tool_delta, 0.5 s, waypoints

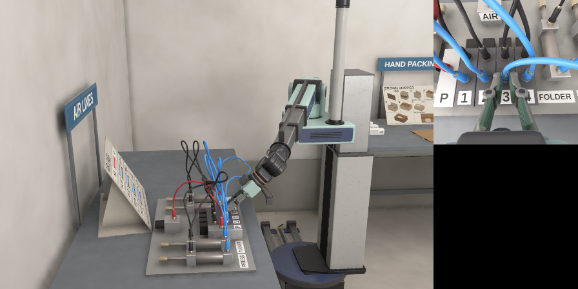R 40 693 1537, -72 69 -5, -7 0 100, 12. Base. Camera 1591, 0 28 96, 100 1 0

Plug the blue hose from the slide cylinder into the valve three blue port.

R501500500500497500488 B500500500
